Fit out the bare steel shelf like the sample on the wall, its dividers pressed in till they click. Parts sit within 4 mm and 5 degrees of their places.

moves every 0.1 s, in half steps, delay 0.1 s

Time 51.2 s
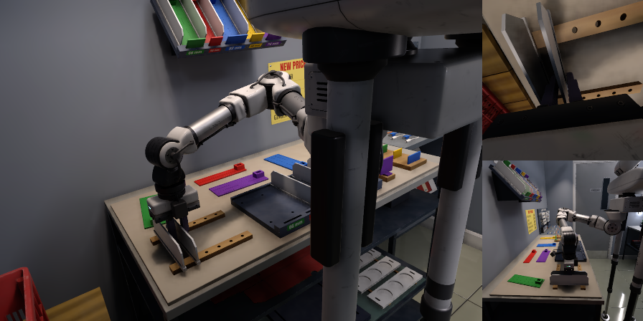C521 R451613418500600500584500555010e519534475

hold
hold
hold
R500482500
R502466501
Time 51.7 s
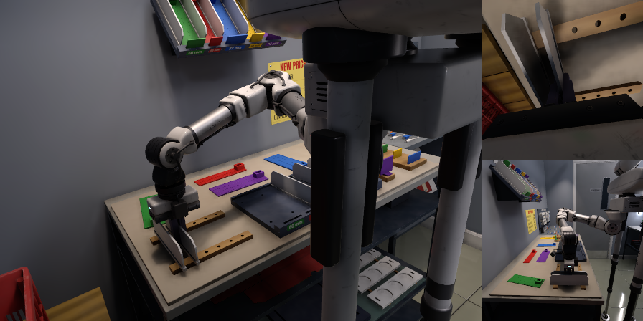C521 R451613418500600500584500555004e519534475

R511466508
R529476518
R554484534
R575490550e602500514
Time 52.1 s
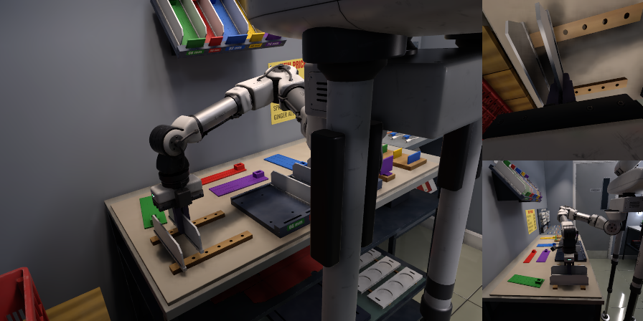C521 R455607421500600500583500555004e524531475

R588494557
R593496559
R593498559501500498500
R593498559
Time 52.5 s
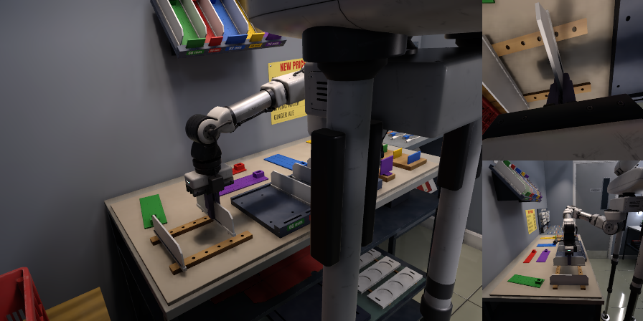C521 R474605433499600500584501555004e549530477

R595500560
R595500560
R593500559
R591502558
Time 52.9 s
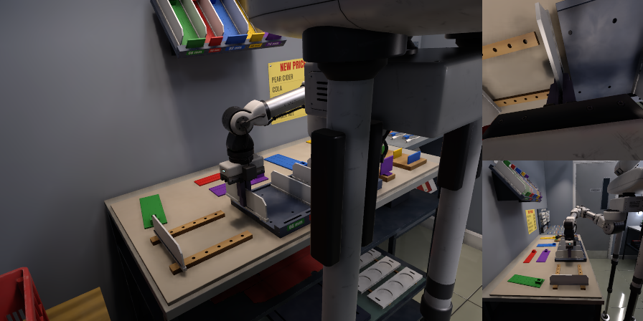C521 R495605446500600500584500555004e578531470

R584502555
R575500547
R553500533e552510458
R532500522
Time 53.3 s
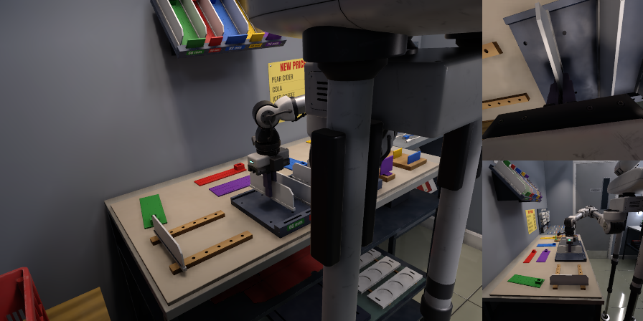C521 R512606457500600500584500555004e600532456

R515500510
R505500503
hold
hold
R498512499
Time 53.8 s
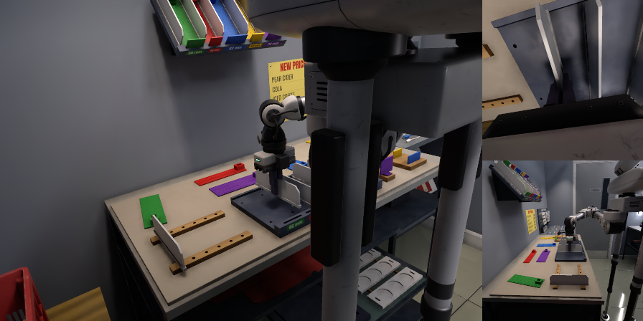C521 R515606459500600500584500555004e604534453

R498524499
R500524500
R500520500
R500520500
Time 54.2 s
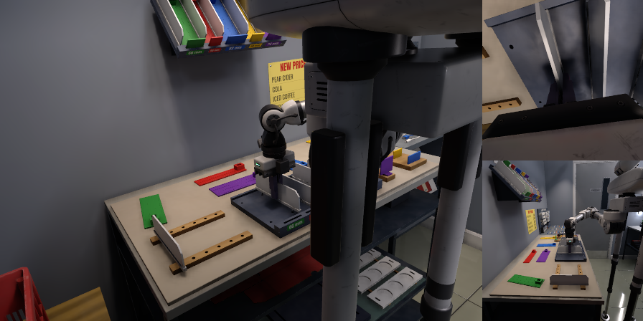C521 R515609459500600500584500555004e604535453

R500520500
hold
hold
R500504500
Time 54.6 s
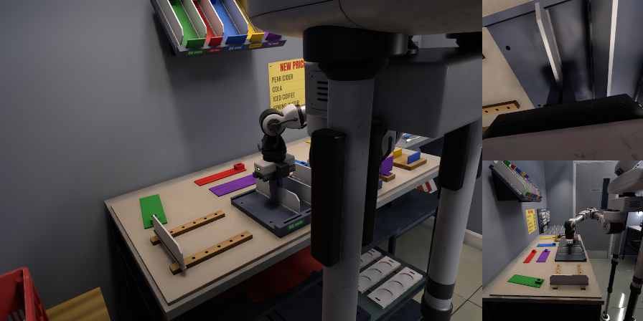C521 R515612459500600500583500555004e603536454

R500498500
R500496500
hold
hold
R500500500
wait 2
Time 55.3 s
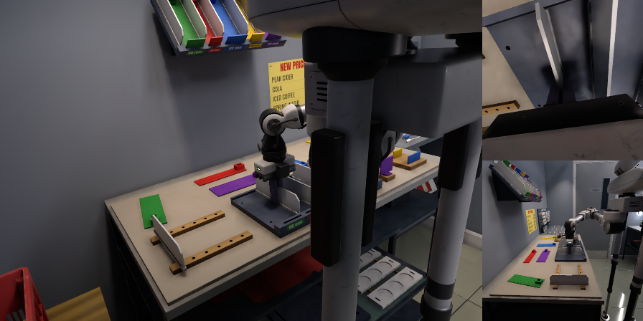C521 R515612459500600500584500555004e603536454

hold
R500500500500500500514
hold
hold
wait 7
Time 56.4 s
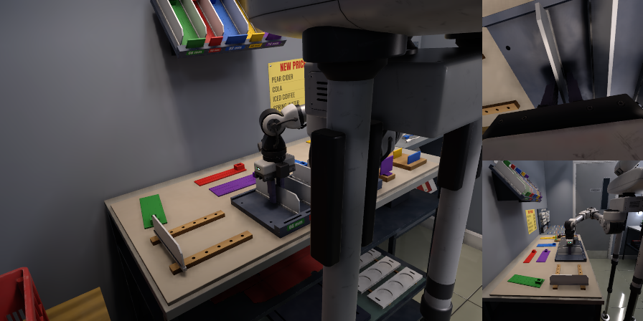C521 R515612459500600500584500555018e603536454

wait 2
R500474500
R500446500
R500434500
R498438499
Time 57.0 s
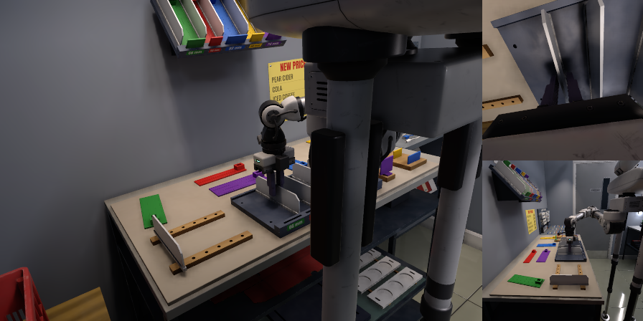C521 R515604459500600500584500555018e604533453

R489452492
R476470482500498500504
R449484468
R427494454
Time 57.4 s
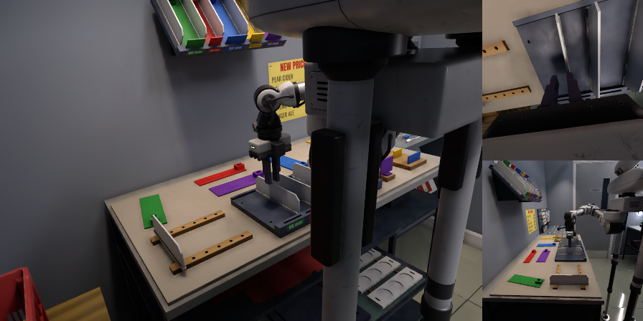C521 R511595456500600500583500556018e602528453

R416500445
R412502443
R411502442e384508562
R411504442e379528560
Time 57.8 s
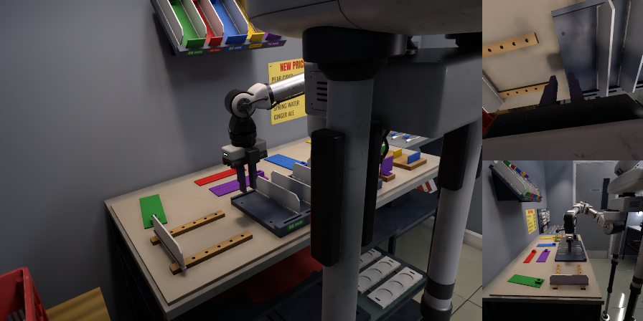C521 R493595445501600500583499556022e582523465

R410506444e376514544
R410506444e374498527
R411506442499502502500e374492514
R411506442e375496505
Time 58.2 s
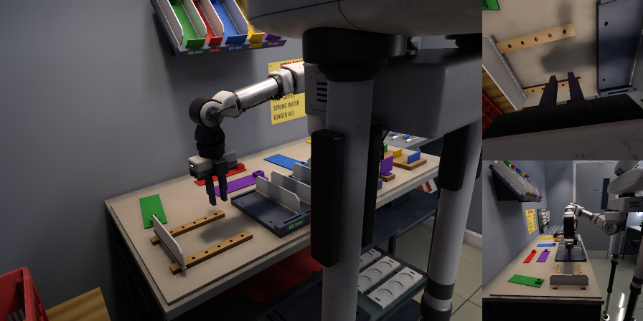C521 R473596432500600500583500556022e555525475

R411506442e377498497
R411506442e381500488
R419506447e394502481
R431504456e413504480
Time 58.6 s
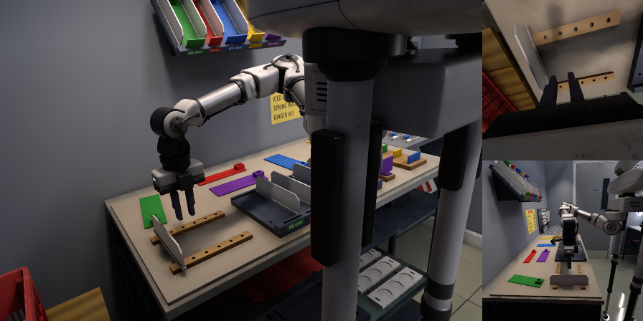C521 R454598420500600500584500555022e528524474

R449504468
R468504480
R484502491
hold
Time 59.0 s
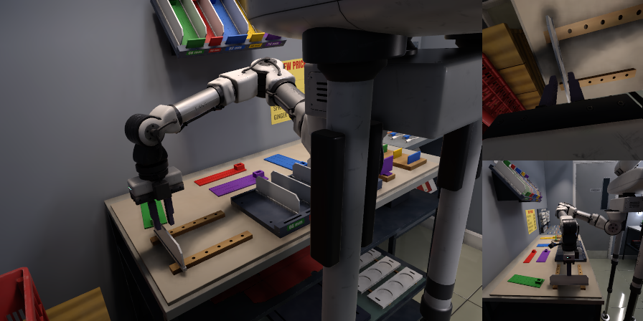C521 R444599414500600500584500555022e513525470

hold
hold
R502522501
R502544501
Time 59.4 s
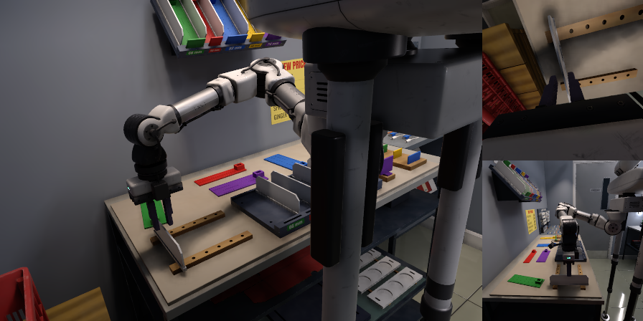C521 R444599414500600500584500555022e513525470

R502556501
R500556500
R500546500
R500530500
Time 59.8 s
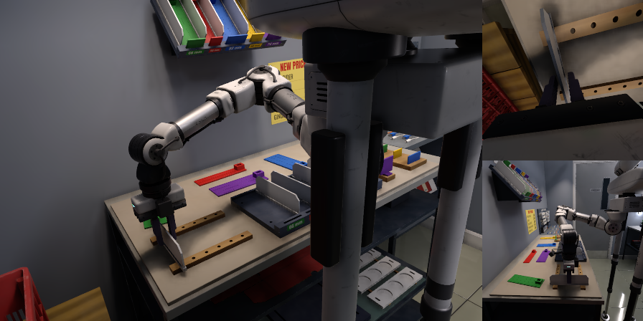C521 R444612414500600500583500555022e511531471

R500514500
hold
hold
R500500500500500500478
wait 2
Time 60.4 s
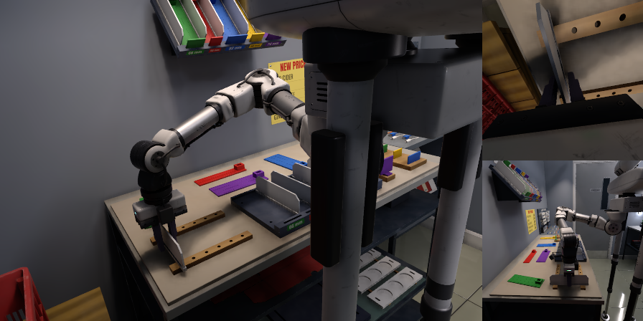C521 R444613414500600500583500555022e510532471

hold
hold
hold
hold
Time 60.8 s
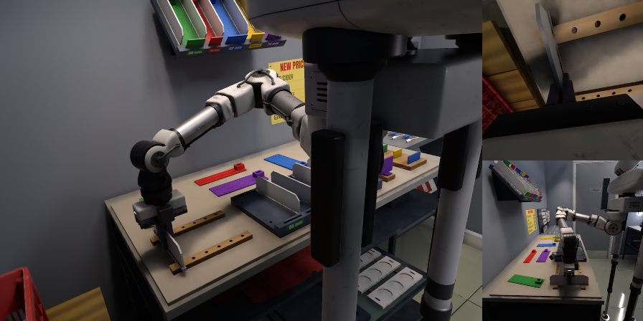C521 R444614414500600500583500555004e510532471

hold
R500482500
R502466501
R513466509
R529476518
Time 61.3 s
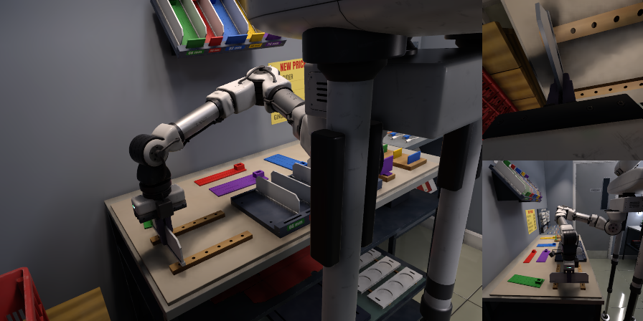C521 R445609414500600500583500555004e511530471

R554484534
R578490549
R591494558
R595496560501500498500e625498513
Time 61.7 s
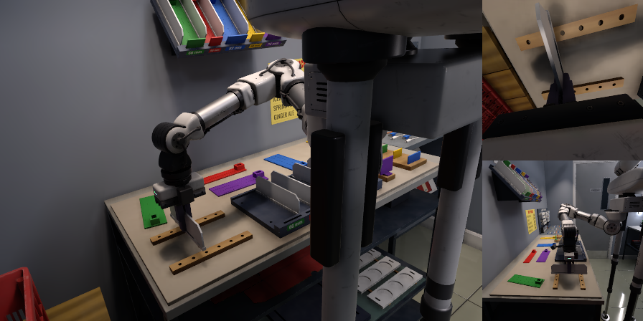C521 R458606423499600500583501555004e526527474

R597498560
R597500560
R595500560
R593500559
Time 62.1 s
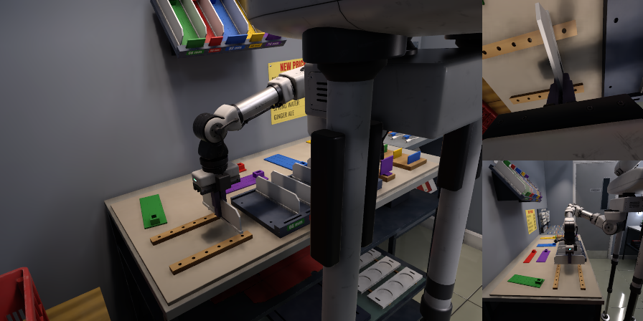C521 R479605435500600500583500555004e554527475

R587502554
R576502548
R554500534
R533500523
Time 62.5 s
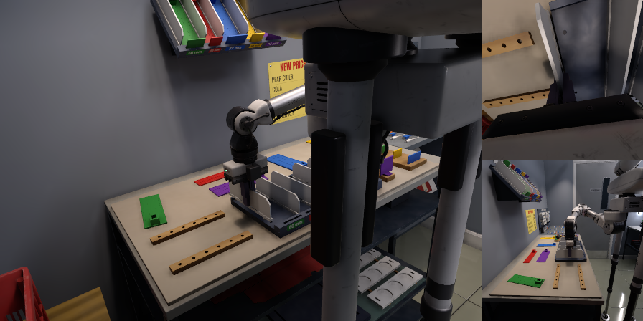C521 R496606447500600500583500555004e580527467

R515500510
hold
R500500500
hold
R500502500
R498512499
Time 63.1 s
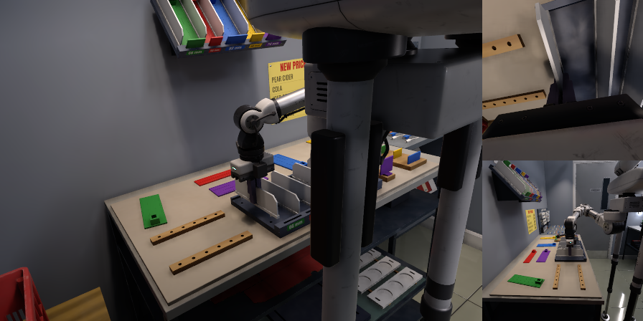C521 R499606448500600500583500555004e586528464

R498520499
R498522499
R497520501
R500520500
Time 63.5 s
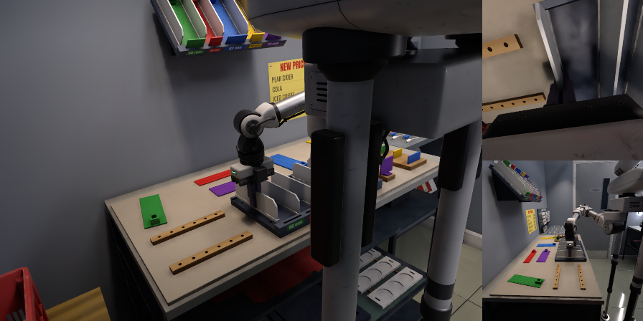C521 R499610448500600500583500555004e585530466

R500518500
R500512500
hold
hold
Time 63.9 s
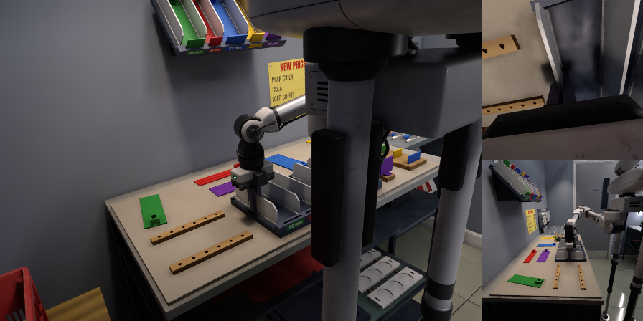C521 R499612448500600500583500555004e584530466

R500504500
R500498500
R500496500
hold
hold
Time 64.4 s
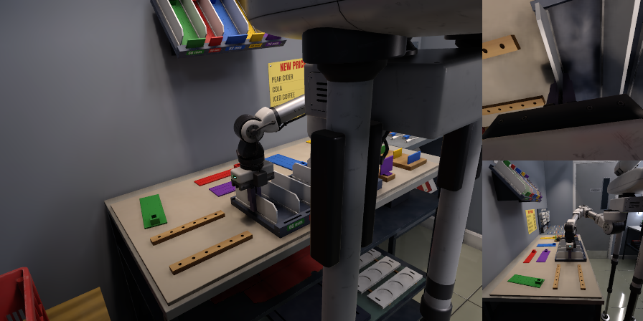C521 R499612448500600500583500555004e585530466

R500500500
hold
hold
hold
R500500500500500500514
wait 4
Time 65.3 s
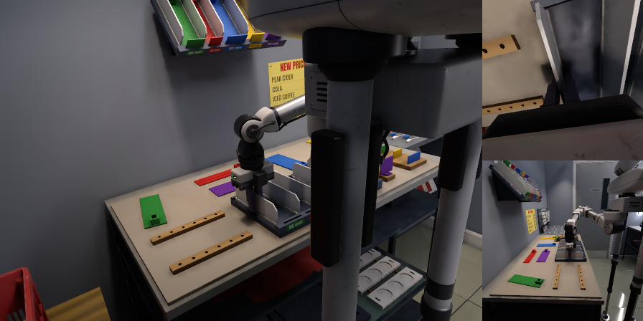C521 R499612448500600500583500555017e585530466

hold
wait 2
R500474500
R500446500
R500434500
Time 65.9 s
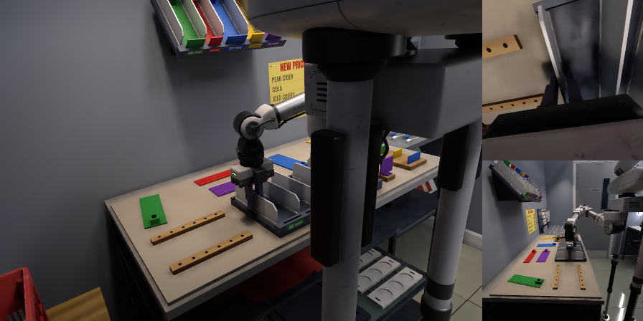C521 R499608449500600500583500555018e585529466

R502436501
R501452514
R502470530500500500537
R504484556
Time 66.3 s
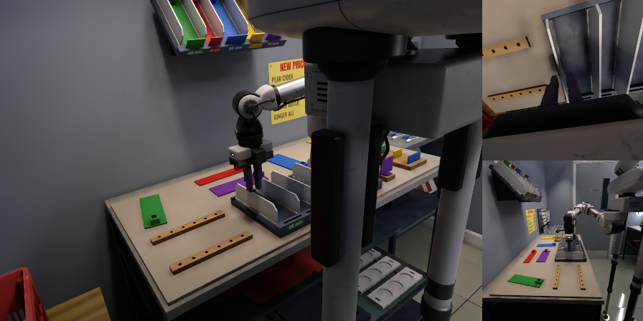C521 R499596450500600500583500555018e587524462

R505492580
R507500592
R507502597500502500500
R506504599
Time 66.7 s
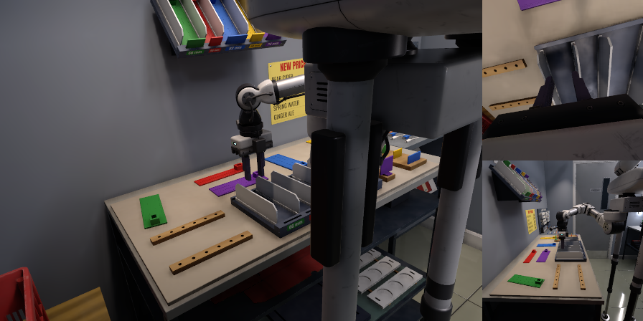C521 R500595468500600500584500555043e590525461

R507508600
R507512600
R506516599
R506524599502502501500
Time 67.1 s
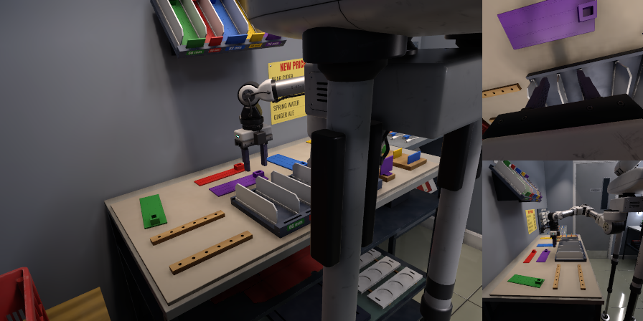C521 R502597492500600499584500554055e588530464

R506532599
R506536590
R505538578
R503534558503502499500
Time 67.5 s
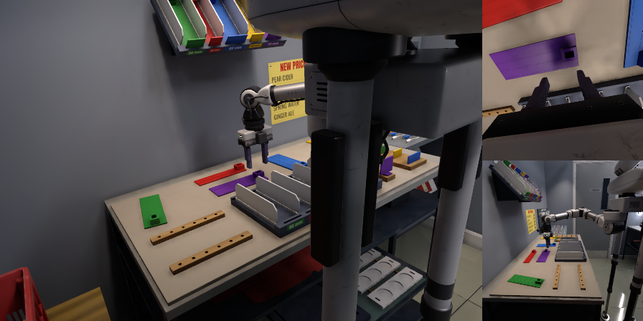C521 R504604509500600499584500554055e584535467

R501528537
R500516516
R500506504500500500500
hold
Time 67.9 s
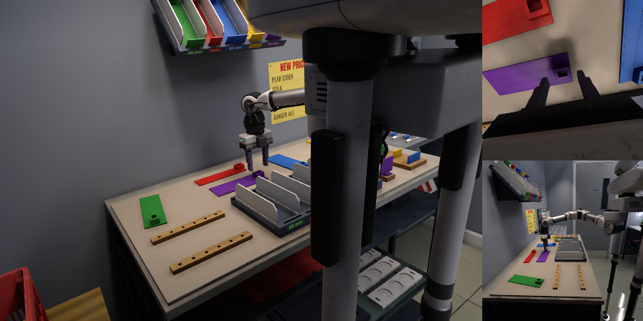C521 R504609516500600500585500553055e581539470

hold
R501520498
R501538498499502502500
R501540498
